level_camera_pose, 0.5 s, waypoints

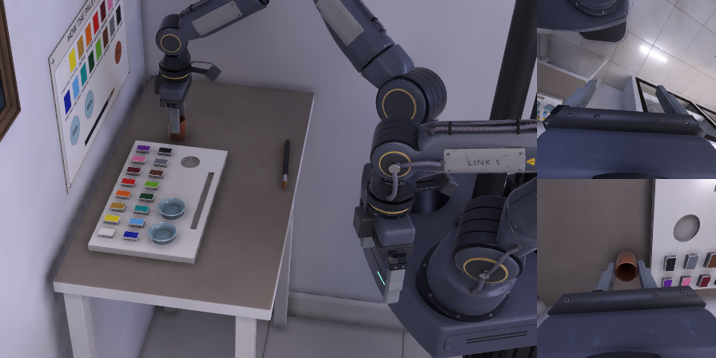R -169 1167 1659, 0 100 -1, -15 -1 -99, 39. L 197 939 971, 0 100 0, 20 0 -98, 110. Base. Camera 1209, 2 62 78, 100 -3 0
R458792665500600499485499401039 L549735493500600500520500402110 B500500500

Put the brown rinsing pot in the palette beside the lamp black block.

R461784655500600499485499401034 B501500500
